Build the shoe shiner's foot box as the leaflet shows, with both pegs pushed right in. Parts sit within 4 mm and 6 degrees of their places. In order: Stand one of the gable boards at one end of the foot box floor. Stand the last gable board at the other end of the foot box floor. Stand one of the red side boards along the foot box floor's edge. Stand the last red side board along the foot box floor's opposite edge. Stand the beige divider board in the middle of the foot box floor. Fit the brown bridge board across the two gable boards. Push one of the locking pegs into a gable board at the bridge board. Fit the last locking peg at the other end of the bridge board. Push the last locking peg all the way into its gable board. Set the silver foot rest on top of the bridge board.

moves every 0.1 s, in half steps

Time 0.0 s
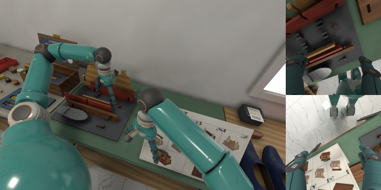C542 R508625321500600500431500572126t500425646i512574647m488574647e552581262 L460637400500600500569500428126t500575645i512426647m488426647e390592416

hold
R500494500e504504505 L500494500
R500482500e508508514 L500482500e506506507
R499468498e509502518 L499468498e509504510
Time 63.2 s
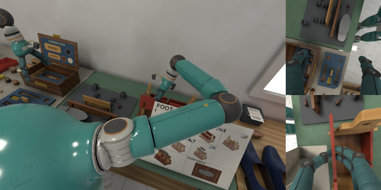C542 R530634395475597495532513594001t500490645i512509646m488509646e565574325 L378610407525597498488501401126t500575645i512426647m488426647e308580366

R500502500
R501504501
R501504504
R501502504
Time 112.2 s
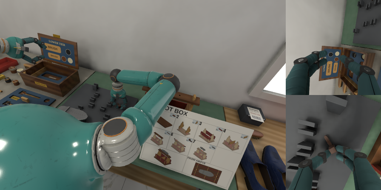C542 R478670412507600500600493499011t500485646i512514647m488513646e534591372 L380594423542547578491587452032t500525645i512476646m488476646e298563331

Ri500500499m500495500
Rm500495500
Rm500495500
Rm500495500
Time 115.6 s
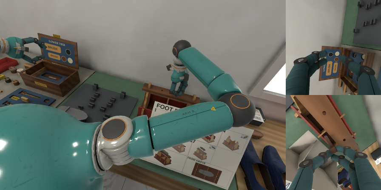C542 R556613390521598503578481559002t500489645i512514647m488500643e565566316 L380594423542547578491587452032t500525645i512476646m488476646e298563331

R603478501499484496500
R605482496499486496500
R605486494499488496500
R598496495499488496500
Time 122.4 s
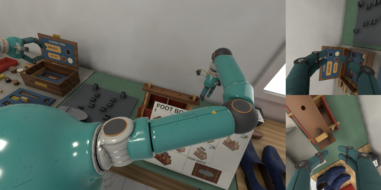C542 R590617391512599509569485571024t500478646i512520646m488520647e567569313 L380594423542547578491587452032t500525645i512476646m488476646e298563331

R495492491
hold
hold
hold
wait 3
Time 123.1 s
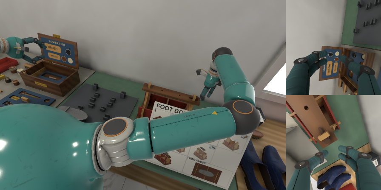C542 R590616390512599509569485571024t500478646i512520646m488520647e567568312 L380594423542547578491587452032t500525645i512476646m488476646e298563331

R494480500t500496500i500504501m500504500
R483462499
R452466501i500503500
R419482503499498499500
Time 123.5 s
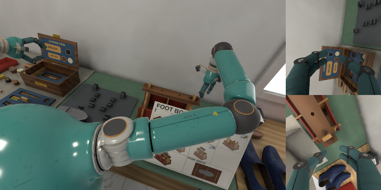C542 R585611390512599509569485571031t500475646i512523647m488523647e566568312 L380594423542547578491587452032t500525645i512476646m488476646e298563331

R401498504
R395512501499496499500
R394520499499496499500
R394524496497496500500
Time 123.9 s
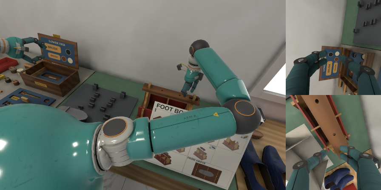C542 R563612391514599508567484573032t500475646i512524646m488524647e566567312 L380594423542547578491587452032t500525645i512476646m488476646e298563331

R397526494496496498500
R397530491496496498500
R400534488499494499500e494498529
R402538484499494499500e493498534
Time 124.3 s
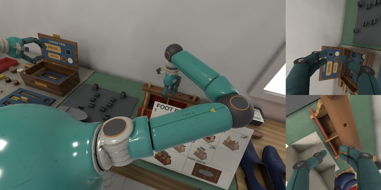C542 R540619389516598507564484575032t500475646i512524646m488524647e566568318 L380594423542547578491587452032t500525645i512476646m488476646e298563331

R403540480496494498500e492504542
R405544479496494498500e491508549
R405542479497494497500
R405542479497496497500
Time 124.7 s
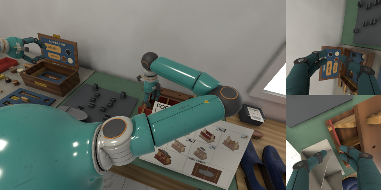C542 R519628384519598505560484579032t500475646i512524646m488524647e563569329 L380594423542547578491587452032t500525645i512476646m488476646e298563331

R405542479497496500500
R403542480497496500500
R405540481
R403540483497498500500e445518591
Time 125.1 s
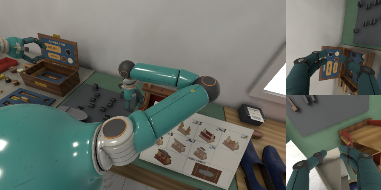C542 R498637379520598504558484580032t500475646i512524646m488524647e555573347 L380594423542547578491587452032t500525645i512476646m488476646e298563331

R402538484e432518592
R403538486
R403540486
R407542487500500500500
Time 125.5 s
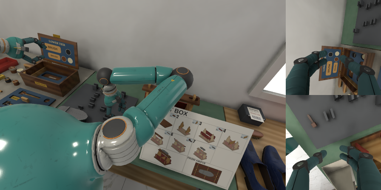C542 R477646376521598504557485581032t500475646i512524646m488524647e539579367 L380594423542547578491587452032t500525645i512476646m488476646e298563331

R416546488500498500500
R430546488
R452546492
R475546496
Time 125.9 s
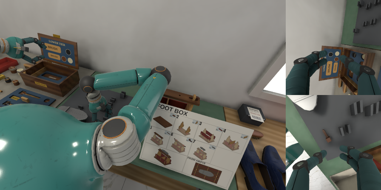C542 R461656373521598504556485581032t500475646i512524646m488524647e523587378 L380594423542547578491587452032t500525645i512476646m488476646e298563331

R490536498
R497526500
hold
R500504500
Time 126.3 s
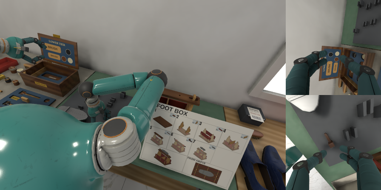C542 R460662373521598504556485581032t500475646i512524646m488524647e521591379 L380594423542547578491587452032t500525645i512476646m488476646e298563331

hold
hold
hold
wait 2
R501516501e500502500
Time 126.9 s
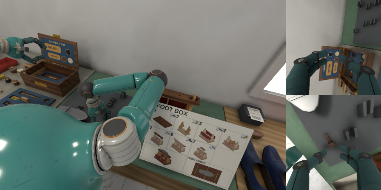C542 R460662373521598504556485581032t500475646i512524646m488524647e522591379 L380594423542547578491587452032t500525645i512476646m488476646e298563331

R503532500499498501500
R501536499
R501532499
R500518500
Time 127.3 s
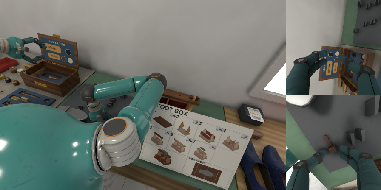C542 R460670373520598503556486582032t500475646i512524646m488524647e522595378 L380594423542547578491587452032t500525645i512476646m488476646e298563331

R500506500
hold
Rt500505500i500496500m500496500
Rt500506500i500495500m500495500
Rt500506500m500495500
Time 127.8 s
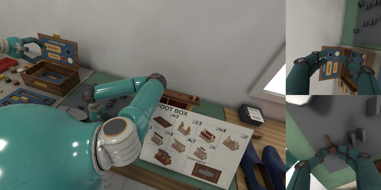C542 R460670373520598503556486582024t500479646i512520646m488520647e522596378 L380594423542547578491587452032t500525645i512476646m488476646e298563331

Rt500506500i500495500m500495500
Rt500506500i500495500m500495500
Rt500506500i500495500m500495500
Rt500506500i500495500m500495500
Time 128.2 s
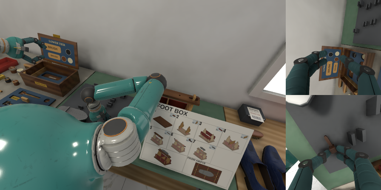C542 R460670373520598503556486582012t500486646i512515647m488514647e522596378 L380594423542547578491587452032t500525645i512476646m488476646e298563331

Rt500506500i500495500m500495500
Rt500500499i500500499m500495500
Ri500500499m500495500
Rm500495500
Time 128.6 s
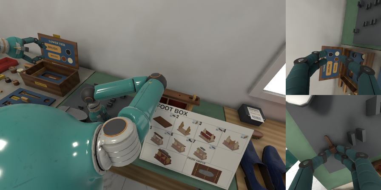C542 R460670373520598503556486582009t500486646i512516647m488509647e522596378 L380594423542547578491587452032t500525645i512476646m488476646e298563331

Rm500495500
Rt500504499i500497499m500498499
Rt500509497i500494498m500497497
Rt500511495i500492497m500495496
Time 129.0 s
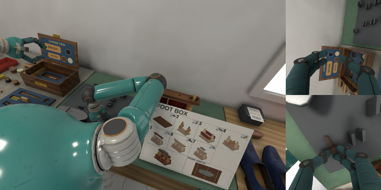C542 R460670373520598503556486582004t500489645i512516646m488504645e522596378 L380594423542547578491587452032t500525645i512476646m488476646e298563331

Rt500509496i500491497m500496498
Ri500490497m500497499
hold
hold
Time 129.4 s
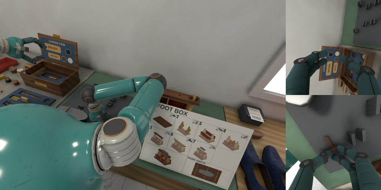C542 R460670373520598503556486582002t500490644i512516647m488501643e522596378 L380594423542547578491587452032t500525645i512476646m488476646e298563331

R500476500t500507498i500489496
R501454501500498500500
R507444507503486500500
R515444513503474500500
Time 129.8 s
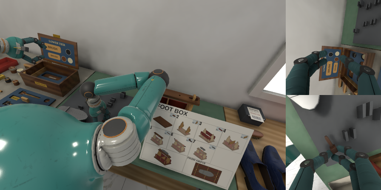C542 R461660374520598506550485585002t500490645i512516647m488501643e523590378 L380594423542547578491587452032t500525645i512476646m488476646e298563331

R519454518503466500500
R519464518503462500500
R520470519504462499500
R520474519506464500500
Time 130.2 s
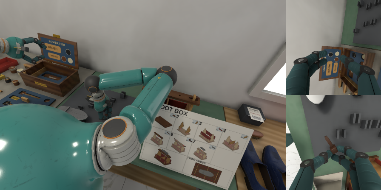C542 R466652378517598514525482595002t500490645i512516647m488501643e529583374 L380594423542547578491587452032t500525645i512476646m488476646e298563331

R520476519506464500500
R519476518504462499500
R519478518503462500500
R520478519504464502500e537478469
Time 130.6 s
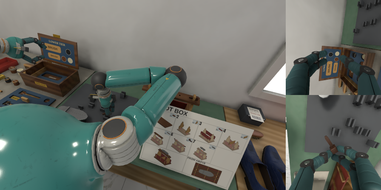C542 R470647383512597521497479598002t500490645i512516647m488501643e536579369 L380594423542547578491587452032t500525645i512476646m488476646e298563331

R522478518506464500500e537478466
R522476518504462499500i500488496e534482466
R520476519503462500500
R520480519504464502500
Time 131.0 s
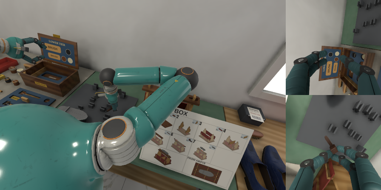C542 R474642387505596526470476592002t500490645i512516647m488501643e544575361 L380594423542547577491587452032t500525645i512476646m488476646e298563331

R520478519506464500500
R522478518504462499500
R520478519504462499500
R520478519504464502500
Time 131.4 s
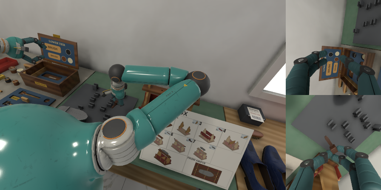C542 R479637391496595530446473580002t500490645i512516647m488501643e552573353 L380594423542547578491587452032t500525645i512476646m488476646e298563331

R520478519504464502500
R520478519506462500500
R520478519504462499500
R520478519504464499500
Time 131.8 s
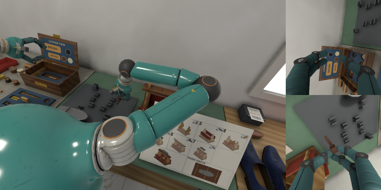C542 R483632396487594531426470561002t500490645i512516647m488501643e557572345 L380594423542547578491587452032t500525645i512476646m488476646e298563331

R520478519506464500500
R522478521506462500500
R522478521503462500500
R520478519503462500500
